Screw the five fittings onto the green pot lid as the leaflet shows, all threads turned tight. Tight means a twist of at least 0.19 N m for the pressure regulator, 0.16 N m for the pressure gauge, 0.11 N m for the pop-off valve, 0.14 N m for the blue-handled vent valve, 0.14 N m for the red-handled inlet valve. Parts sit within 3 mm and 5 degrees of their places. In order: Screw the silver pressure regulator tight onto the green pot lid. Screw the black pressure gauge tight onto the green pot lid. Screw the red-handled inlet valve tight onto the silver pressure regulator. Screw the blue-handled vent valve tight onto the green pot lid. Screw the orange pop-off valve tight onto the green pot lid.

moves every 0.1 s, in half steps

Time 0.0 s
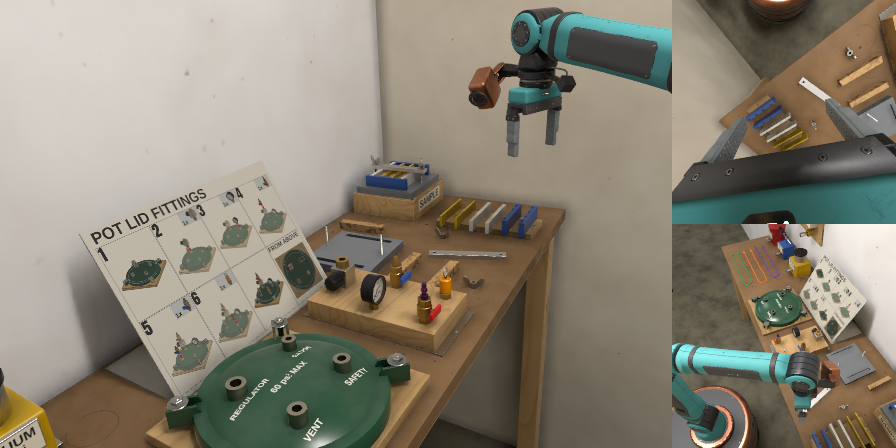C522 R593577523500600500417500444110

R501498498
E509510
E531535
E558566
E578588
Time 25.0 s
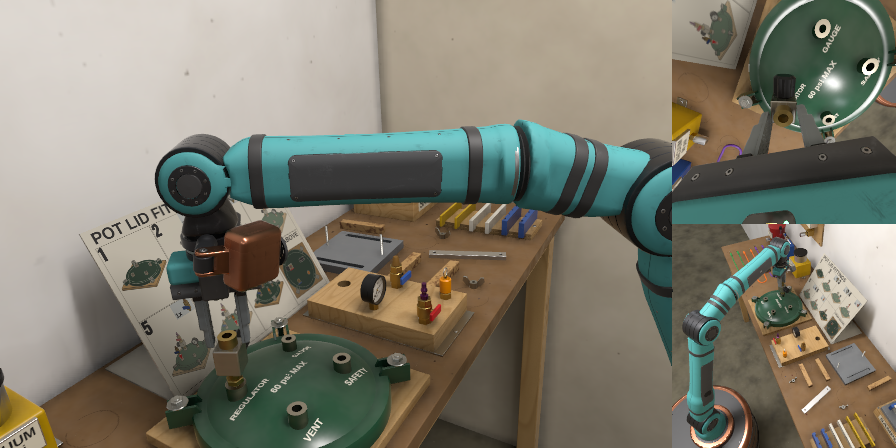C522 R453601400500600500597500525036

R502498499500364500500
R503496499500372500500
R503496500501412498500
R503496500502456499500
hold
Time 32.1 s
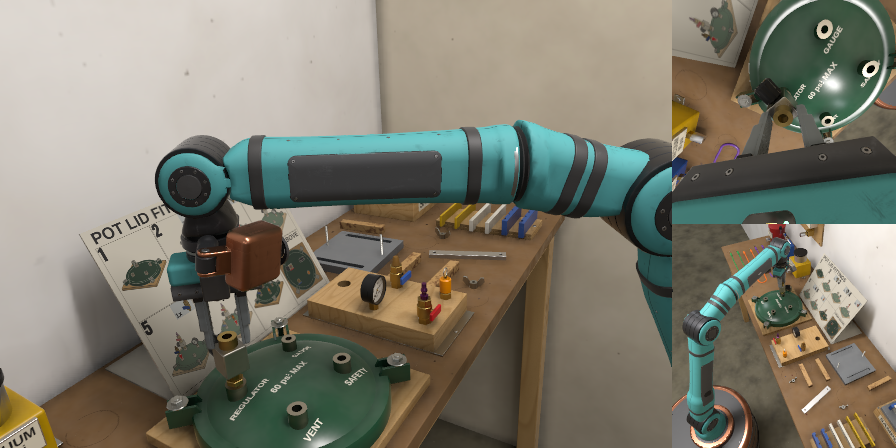C522 R453602400500600499597500523036

R502496501502488501500
R504496499502498501464
hold
hold
hold
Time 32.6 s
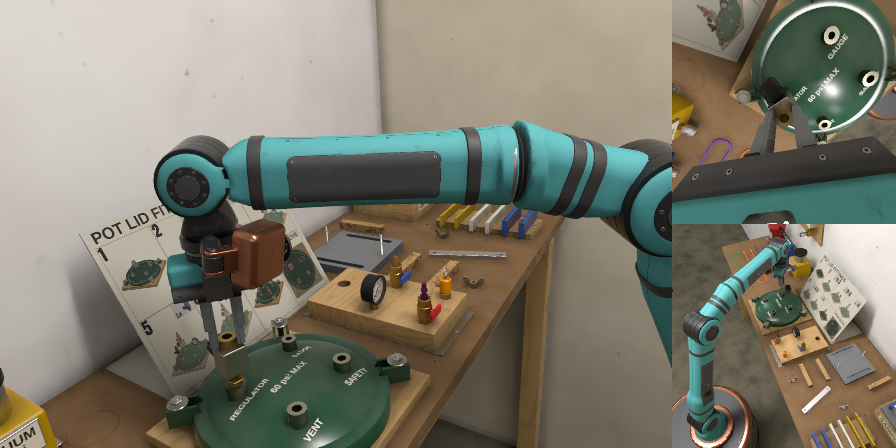C522 R453602400500600500596500528024

R504498501500508500500
R504498501500546500500
R504498501500588500500
R504498501500618500500
R504498500500628500500
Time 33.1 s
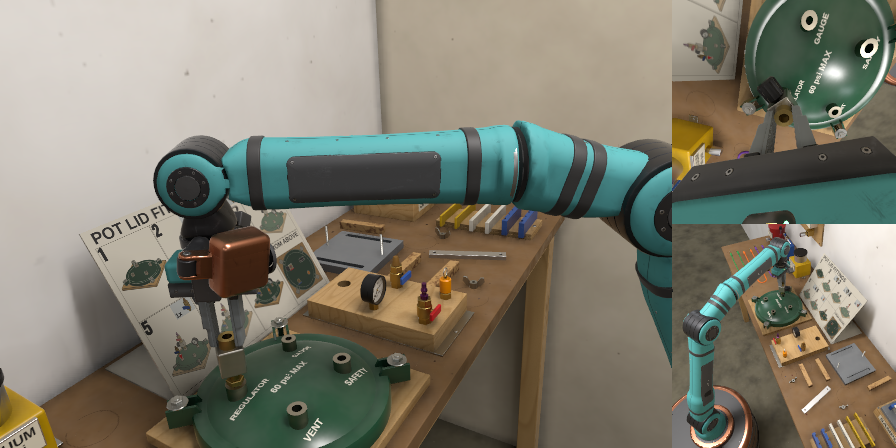C522 R453602400500600500599500486024

R504498499500630500500
R504498501500632500500
R504498500500632500500
R503498500500632500500
R504498501500632500500
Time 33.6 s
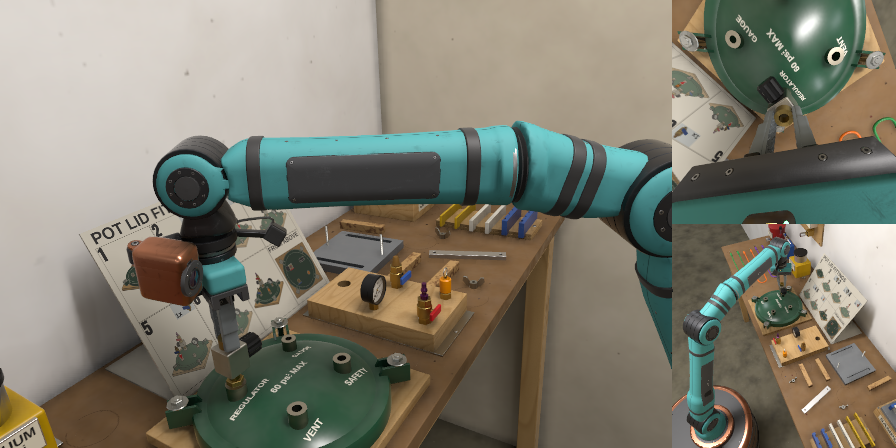C522 R453602400500600500542500409024

R504498500500632500500
R504498499500630500500
R504498500500630500500
R504498499500630500500
R504498500500630500500
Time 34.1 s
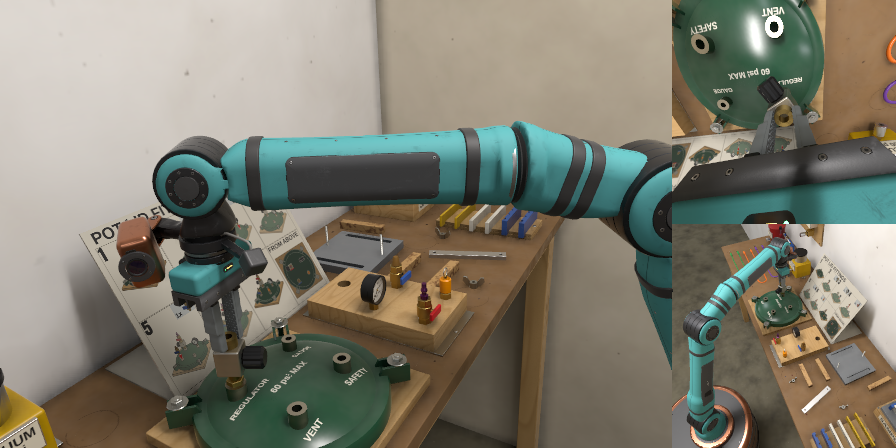C522 R453602400500600500445500416024

R504498499500630500500
R504498499500630500500
R504498501500632500500
R504498500500632500500
R504498499500632500500
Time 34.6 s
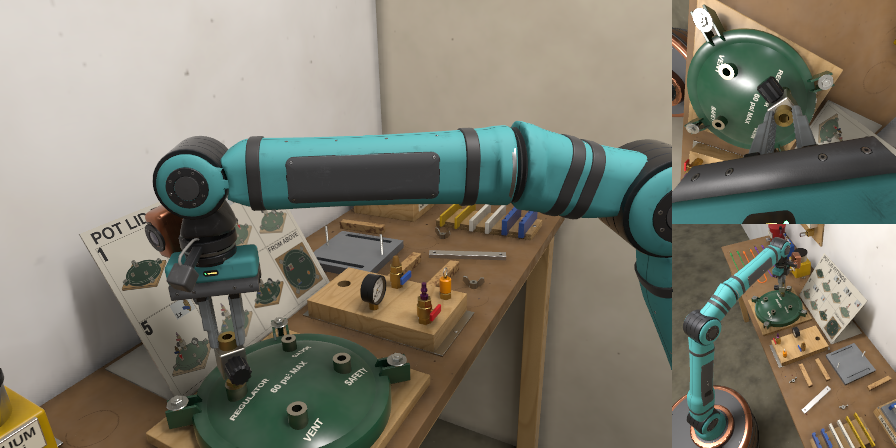C522 R453602400500600500400500501024

R504498500500628500500
R504498499500614500500
R504498498500596500500
R504498499500574500500
R504498499500554500500
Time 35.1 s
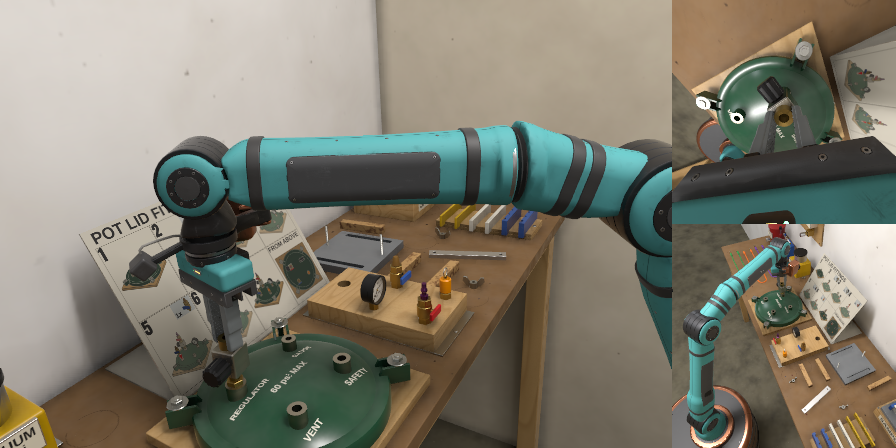C522 R453602400500600500433500574024

R503498500500532500500
hold
hold
hold
R503498499500504500516
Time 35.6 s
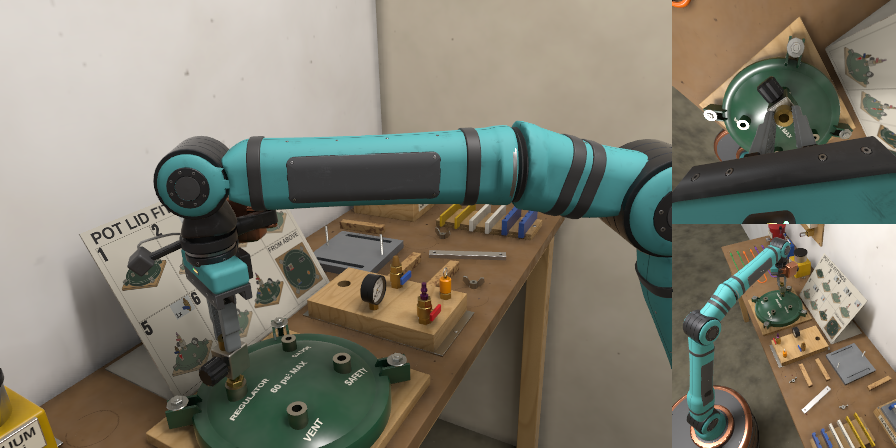C522 R453602400500600500443500582024

hold
hold
hold
R504494501500496500500
R503484499500478500500
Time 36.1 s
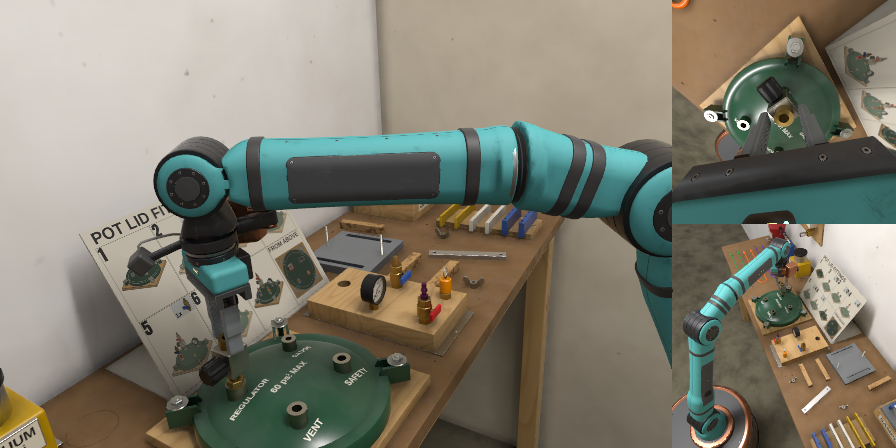C522 R453602400500600500443500582040

R506472502500454500500
R517458515500422500500
R532452533500398500500
R551464554500384500500
R564486568500382500512
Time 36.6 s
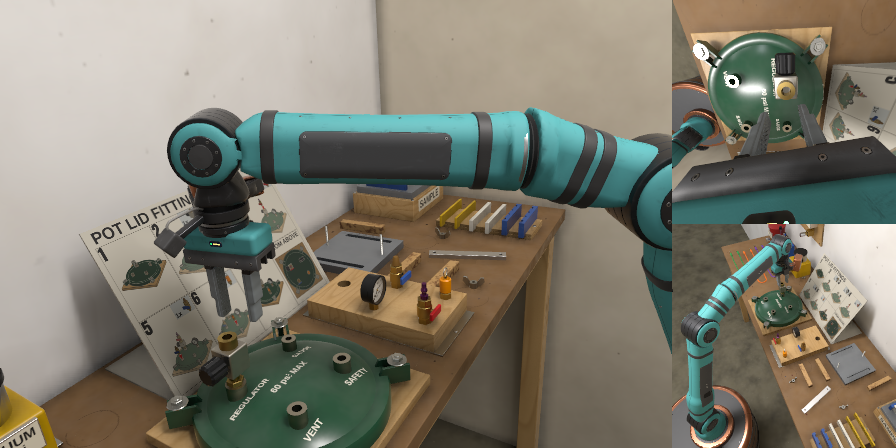C522 R457595405501600500407501537040

R573506579501382502500
R576510583500384502500
R576512584500384502500
R576512583500384500500
R575512583500382500500
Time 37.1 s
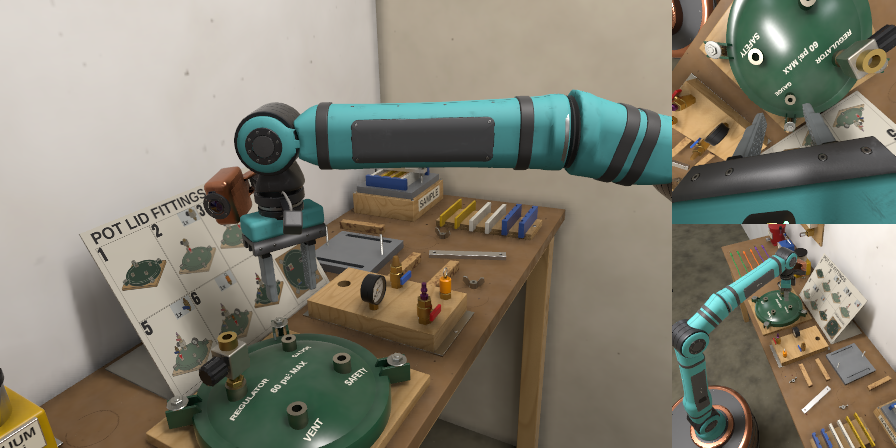C522 R473597423500600500413500450052

R575510583502382501500
R575510582502382501500
R576510582501384502500
R575512583500384500500
R575512582500384500500
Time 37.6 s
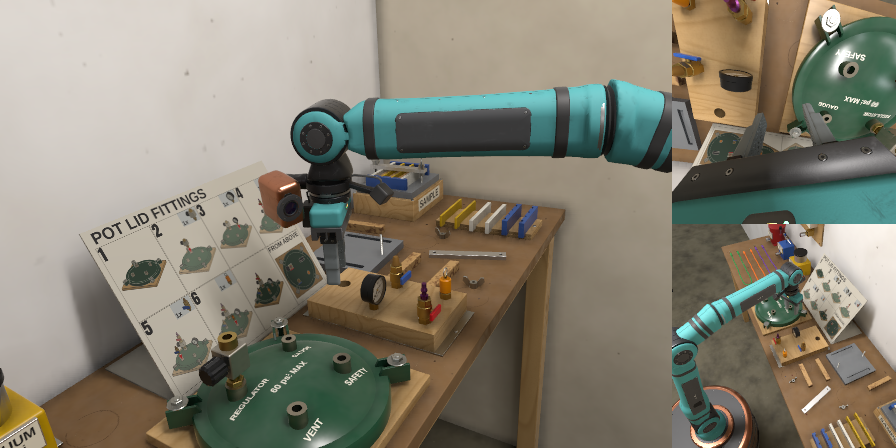C522 R491601444499600500495500400052

R573510580500386500500
R567516571502386500500
R558522561502382499500
R543530545501392498500
R526528526501414498500
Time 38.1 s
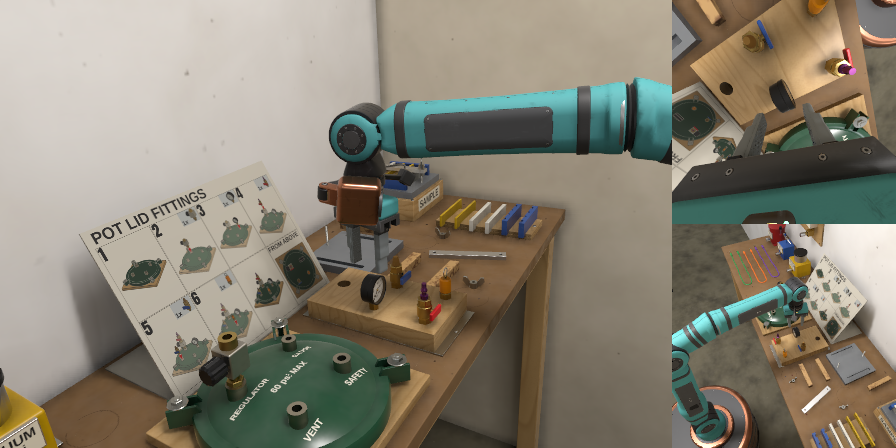C522 R503605457499600500568500427052

R513520513500444500500
R505510503500470500500
R503502501
hold
hold
R502516496
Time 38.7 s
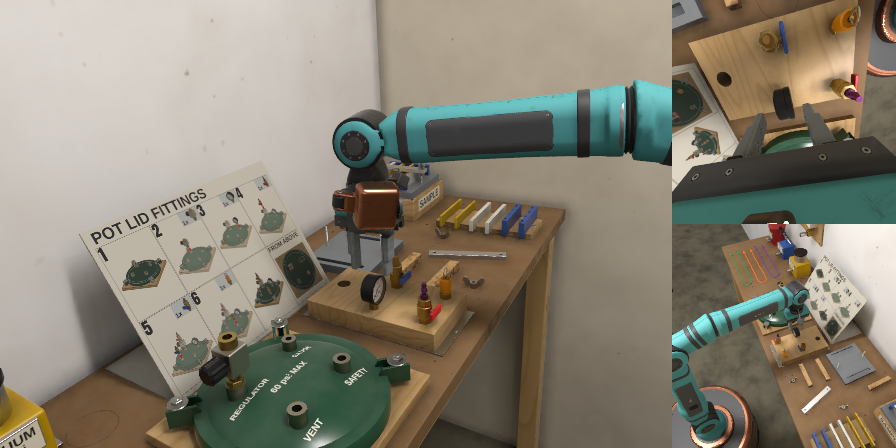C522 R504608459500600500584500446052

R502538496
R501556497
R502560499
R503548501
R504534500
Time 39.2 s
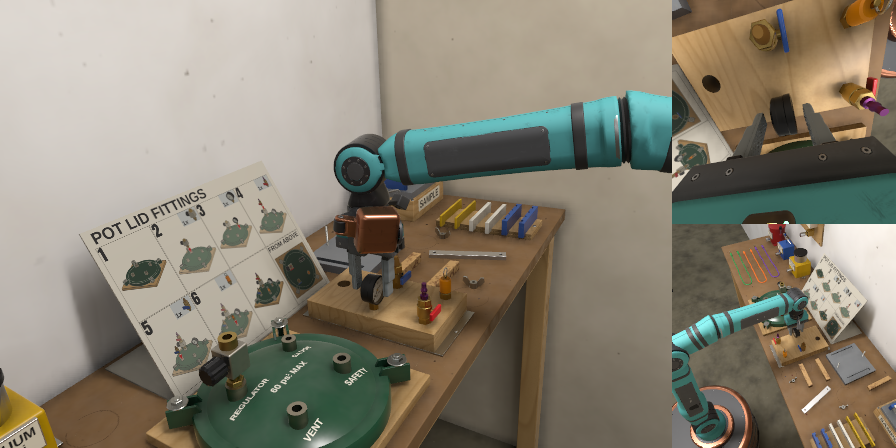C522 R504619458500600500584500446052

hold
hold
R502498499
R502498499500500500460
R502498499500500500460
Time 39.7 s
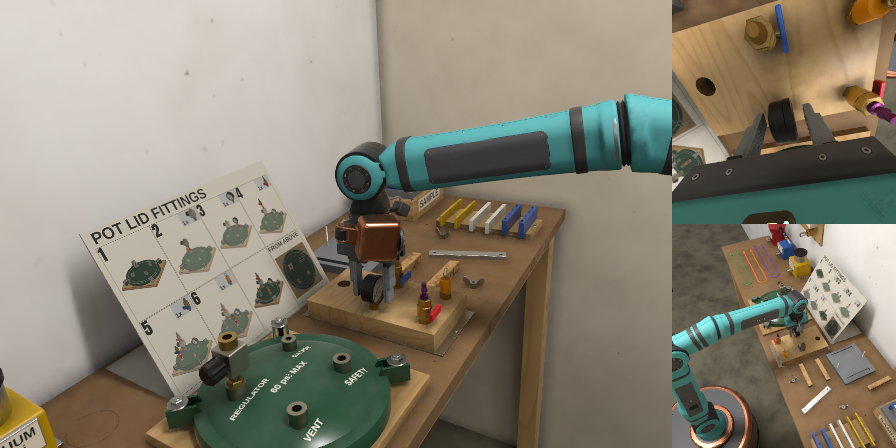C522 R504622458500600500584500446048

R502496499500500500460
R503496501500500500473
hold
hold
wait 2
R502488499
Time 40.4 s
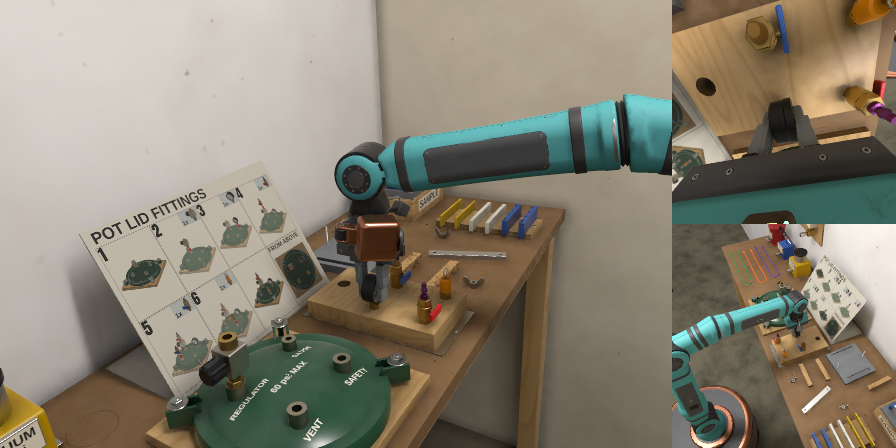C522 R504622459500600500584500446027

R502474499
R501450497
R497432490
R476422472
R455426453
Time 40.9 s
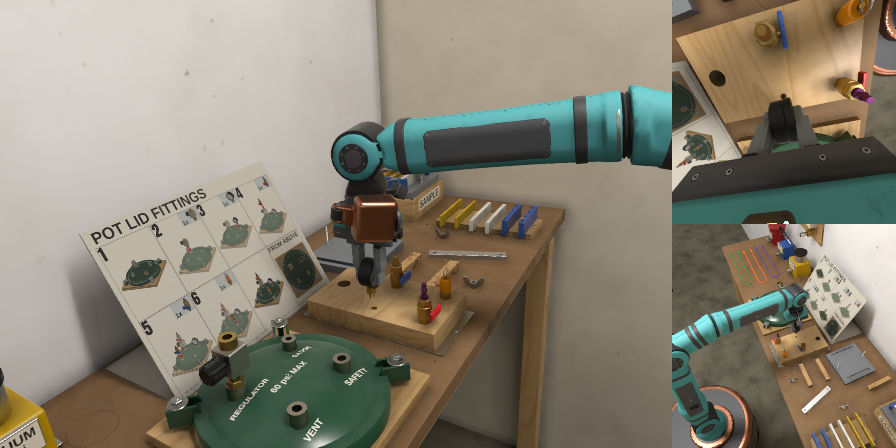C522 R502611457500600500584500446027

R433444435
R421466422
R416478416
R416482414
R415482415
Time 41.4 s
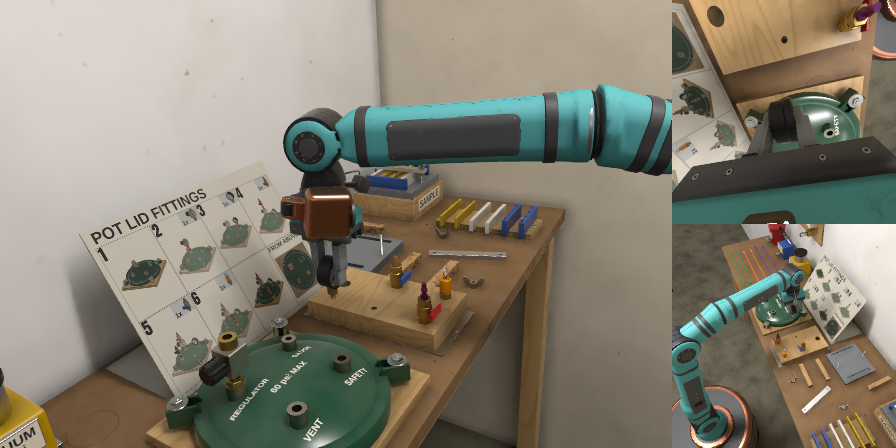C522 R485603440500600500584500446027

R416486417
R428500428
R444516444
R468524466
R487524484
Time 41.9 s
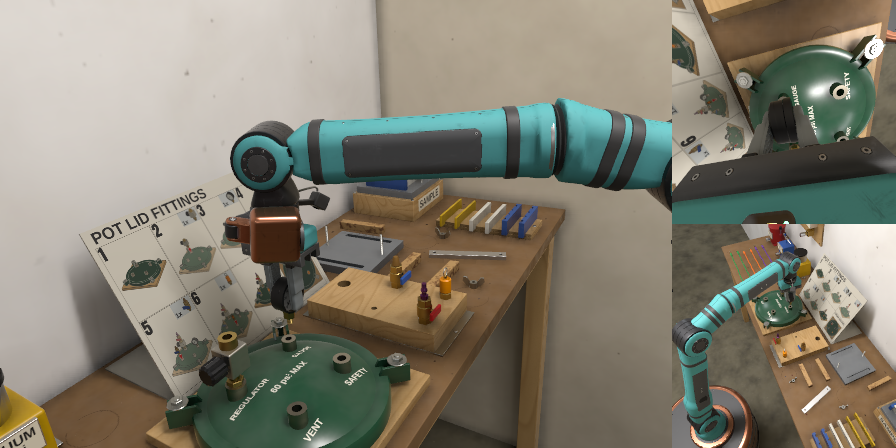C522 R470604426500600500584500446027

R500516496
hold
hold
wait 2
R502500499
R502504499
